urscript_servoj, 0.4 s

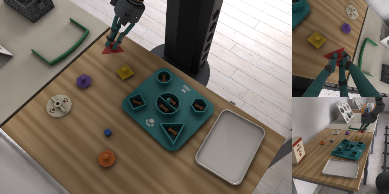R joints 77 -119 56 140 59 -51 124, 422 -58 80, 53 -19 -83, 78 -29 56, 20. Torso joints 849. Camera 894 525 996, -35 -31 -88, -63 78 -2
servoj([1.3403, -2.0710, 0.9792, 2.4388, 1.0349, -0.8885, 2.1638])
rq_move(214)
set_torso([0.849])

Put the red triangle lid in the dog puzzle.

servoj([1.4950, -2.0623, 0.9342, 2.4718, 0.7012, -0.9658, 2.0410])
rq_move(255)
set_torso([0.847])
